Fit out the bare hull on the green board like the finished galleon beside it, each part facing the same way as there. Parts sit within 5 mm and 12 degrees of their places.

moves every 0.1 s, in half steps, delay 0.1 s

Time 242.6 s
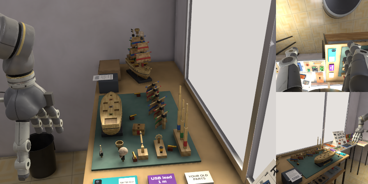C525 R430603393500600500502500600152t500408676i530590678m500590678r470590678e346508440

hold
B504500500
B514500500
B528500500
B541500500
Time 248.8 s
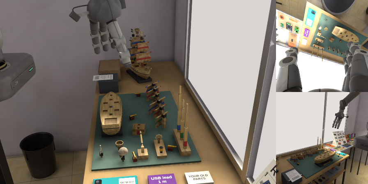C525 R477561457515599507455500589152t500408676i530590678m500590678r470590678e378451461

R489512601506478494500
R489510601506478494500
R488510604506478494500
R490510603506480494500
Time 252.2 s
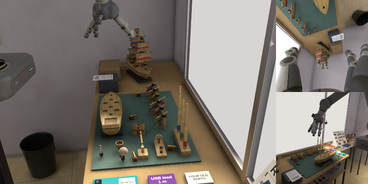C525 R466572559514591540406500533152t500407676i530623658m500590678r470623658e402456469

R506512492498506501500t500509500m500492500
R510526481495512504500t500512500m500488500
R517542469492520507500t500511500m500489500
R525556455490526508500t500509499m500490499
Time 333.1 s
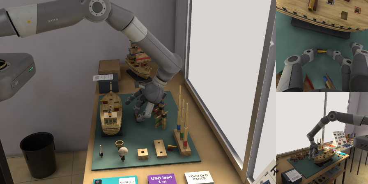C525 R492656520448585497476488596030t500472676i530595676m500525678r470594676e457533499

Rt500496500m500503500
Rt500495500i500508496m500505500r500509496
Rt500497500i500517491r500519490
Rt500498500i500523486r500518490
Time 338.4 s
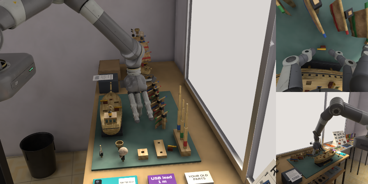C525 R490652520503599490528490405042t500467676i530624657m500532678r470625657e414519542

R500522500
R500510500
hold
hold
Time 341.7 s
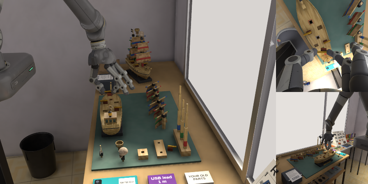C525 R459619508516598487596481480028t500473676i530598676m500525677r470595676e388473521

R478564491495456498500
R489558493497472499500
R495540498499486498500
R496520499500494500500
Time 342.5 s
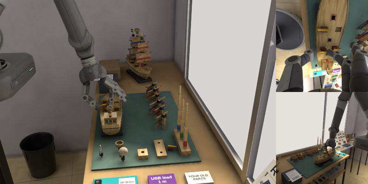C525 R455633506522597489597479511028t500473676i530597676m500525677r470595676e401475518

hold
hold
R499506498
R497510499
R497510499
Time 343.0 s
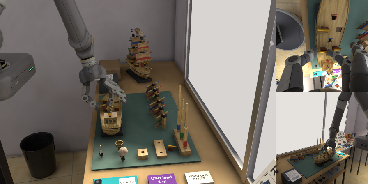C525 R454634506522597489597479511028t500473676i530597676m500525677r470595676e401475518

R498506501
R498504501
R498504501
R500504500
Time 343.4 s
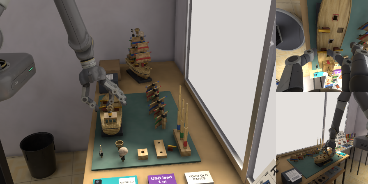C525 R454635506522597489597479511028t500473675i530597676m500525677r470595676e403476518

R500504500
R500504500
hold
hold
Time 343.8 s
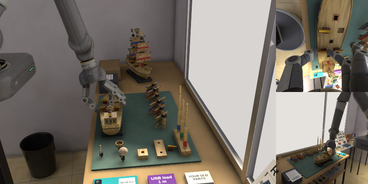C525 R454636506522597489597479510028t500473676i530597676m500525677r470595676e403477518

R500500500502500499500
hold
R501500497504498501500
hold
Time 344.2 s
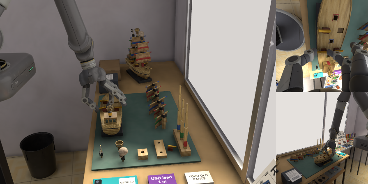C525 R454636506522597490597479511028t500473676i530597676m500525677r470595676e404476517

R501500497504500501500
R500500500504500501500
R499500498504500501500
R499500498506500500500
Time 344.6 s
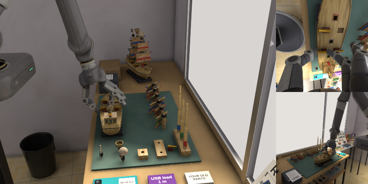C525 R454636506522597493597479510028t500473676i530597676m500525677r470595676e409475512

R499500498507500502500
R501500496507500502500
R499500498506500500500
R499498498506498500500
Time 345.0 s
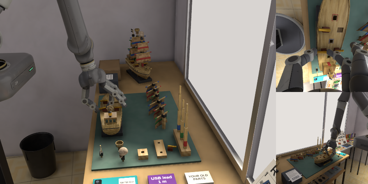C525 R454636505522598498597479509028t500473676i530597676m500525677r470595676e415473502

R499498498506498500500
R501500497504500501500
R502500499504500501500
R500500500504500501500
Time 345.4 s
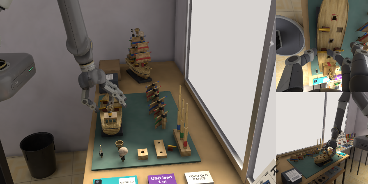C525 R454636505522598502597478509028t500473676i530597676m500525677r470595676e419472496

R499500498504500501500
hold
R500500500503500501500
hold
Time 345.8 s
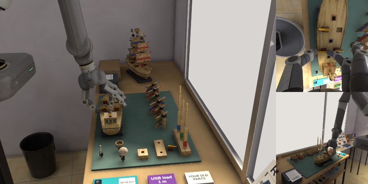C525 R454636505521598504597478509028t500473676i530597676m500525677r470595676e421472493

hold
Rt500509497m500488497
Rt500503499m500496499
Rt500499500m500501500
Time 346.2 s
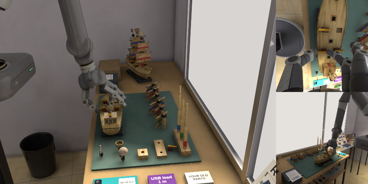C525 R454636505521598504597479509029t500473676i530597676m500525678r470595676e422472492

Rt500498500m500502500
Rt500496500m500503500
hold
hold
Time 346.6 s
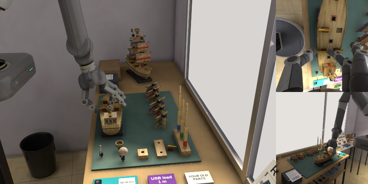C525 R454636505521598504597479509036t500470676i530597676m500529678r470595676e421472492

Rt500498500i500513492m500501500r500514493
Ri500516490m500501500r500520489
Ri500516490r500522486
Rt500499500i500515489m500501500r500516489
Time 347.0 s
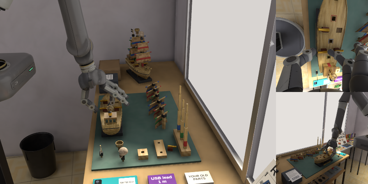C525 R454636505521598504597479509038t500468676i530609669m500530678r470610669e422472492

Ri500512491r500511491
Ri500509493
R499496498i500505496r500503497
R499482498r500502498
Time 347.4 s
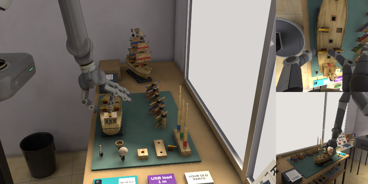C525 R454636505521598504597479509039t500468676i530624658m500530678r470623658e422472492

R500464500500498500500t500504500m500496500
R507440495498488501500t500502499m500496499
R518424490496474501500t500506499i500497502m500491498r500496504
R535426479495462504500t500501500i500500499m500499500r500501500
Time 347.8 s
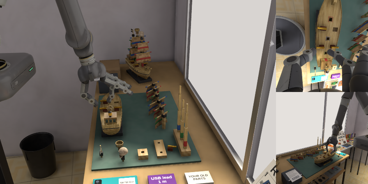C525 R455626504520598505597479515034t500470675i530624658m500527678r470624657e413466491

R552438467495454504500t500504499i500499500m500494498r500498502
R569460455493448505500t500501501i500505496m500502501r500502498e509492459
R578476449492444503500t500502500i500505496m500497500r500500499
R583492447492444503500t500500501i500506495m500503502r500503497
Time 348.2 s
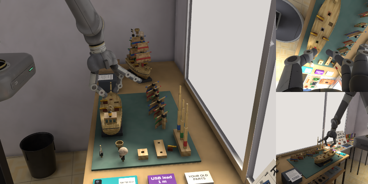C525 R468614496516598508585483550028t500472675i530620662m500524677r470621660e406461483

R589504445492442501500i500504496m500502501r500505496
R588514444491442499500i500502498r500503497
R586522444493444498500r500504496
R585530447493446498500i500503497
